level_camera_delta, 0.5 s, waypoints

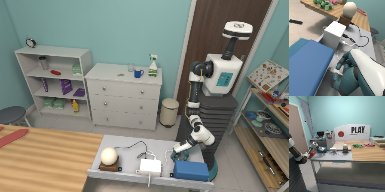R 245 808 553, -4 95 -32, -100 -2 6, 3, tips 18 33 107, 18 57 108, 7 45 63, -10 43 56, -22 41 51. Base. Camera 842, 3 54 84, 100 -6 0

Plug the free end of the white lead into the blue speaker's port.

R500500494500502500497t499504497i501493496m500500500r500500500l500500500 B500500500
